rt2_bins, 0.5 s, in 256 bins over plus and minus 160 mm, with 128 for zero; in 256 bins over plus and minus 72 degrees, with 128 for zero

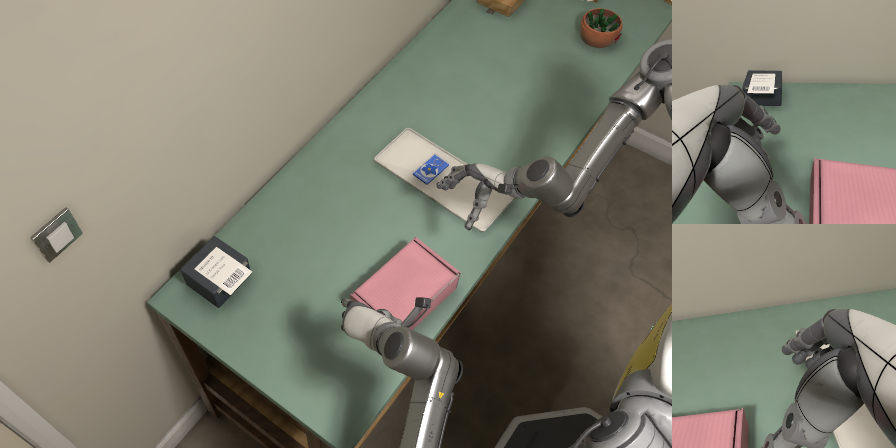R 598 -154 200, 30 48 -82, 85 -52 1, 100, tips 9 -7 134, 25 111 135, 7 108 136, -12 110 131. L 591 175 201, 17 -54 -83, -96 -29 -1, 70, tips 9 7 133, 16 -111 135, 6 -47 80, -11 -43 72. Base. Camera 228 713 1500, 35 -43 -83, -79 -61 -3

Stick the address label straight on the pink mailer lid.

0 107 131 112 115 127 158 95 130 138 128 128 114 128 128 119 128 128 117 128 190 145 120 145 118 124 154 130 115 128 128 142 128 128 128 128 128 128 128 128 128 128
